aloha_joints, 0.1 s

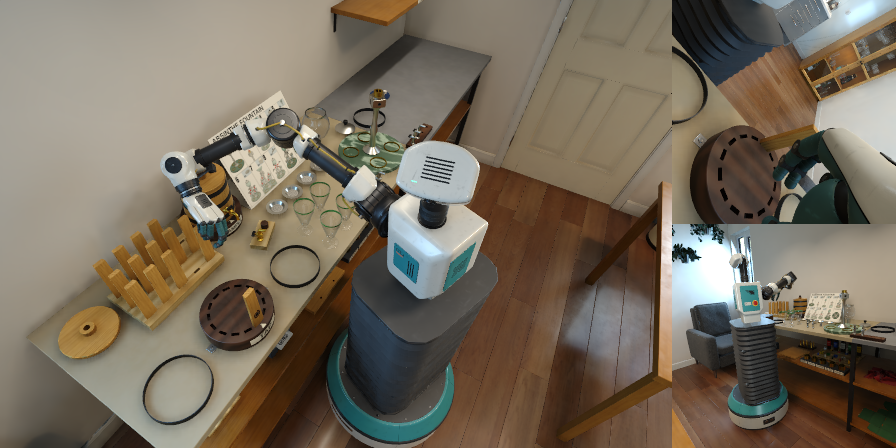R joints -20 118 71 -12 88 38, 453 -421 1018, 29 19 -94, -35 93 8, 34, tips 15 22 124, 24 71 125, 6 71 125, -10 40 66, -22 39 60. Torso joints 229. Base. Camera 632 333 1857, -44 -51 -74, -78 62 3
[-0.343, 2.063, 1.240, -0.208, 1.542, 0.664, 0.35, 0.015, 0.022, 0.124, 0.024, 0.071, 0.125, 0.006, 0.071, 0.125, -0.010, 0.040, 0.066, -0.022, 0.039, 0.060, 0.229, 0.000, 0.000, 0.000]

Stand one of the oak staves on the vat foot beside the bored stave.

[-0.503, 2.095, 0.975, -0.145, 1.713, 0.536, 0.36, 0.015, 0.022, 0.124, 0.023, 0.071, 0.125, 0.006, 0.072, 0.125, -0.010, 0.040, 0.066, -0.022, 0.039, 0.059, 0.229, 0.000, 0.000, 0.000]
